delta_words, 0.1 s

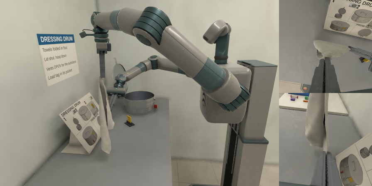R -210 432 1033, -24 55 -80, -96 -3 28, 2. L -197 175 876, -8 99 7, -21 -9 97, 2. Base. Camera 667, -1 31 95, 100 4 0

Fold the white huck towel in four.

R right 1 up 18 away 31 tipaway 6 ccw 1 tipright 1 close 2 L left 7 down 13 near 5 cw 15 tipleft 1 close 2 B500500500
